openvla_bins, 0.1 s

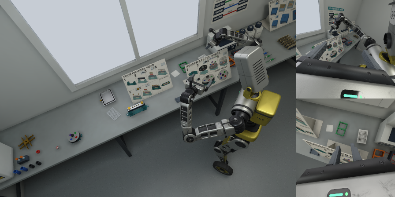R 509 -444 1728, -26 24 94, 61 -71 35, 31. L 343 -125 1303, 58 -58 57, 81 40 -43, 110. Base. Camera 1629, -15 -53 -83

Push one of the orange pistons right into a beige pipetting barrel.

128 128 128 128 128 128 73 128 128 128 128 128 128 255 128 128 120
